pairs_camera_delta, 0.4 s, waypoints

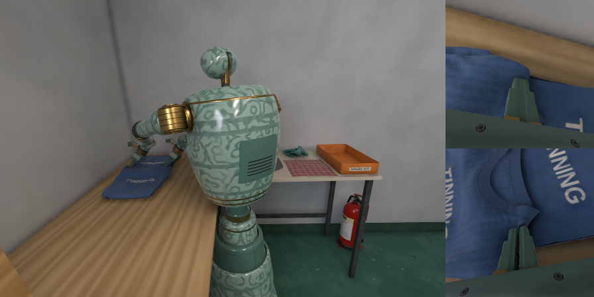R -365 103 1354, -64 72 27, 4 -32 95, 3. L -592 110 1364, -64 72 28, 3 -34 94, 0. Base. Camera 1357, -4 -95 -31

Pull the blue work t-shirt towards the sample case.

R: position x=+0 y=+2 z=-1 rotation rx=-0.1 ry=+0.0 rz=-0.1 grip=+3 | L: position x=+1 y=-4 z=-2 rotation rx=-0.9 ry=-0.5 rz=+0.3 grip=+15 | base forward=+0 left=+0 turn_left=+0.0
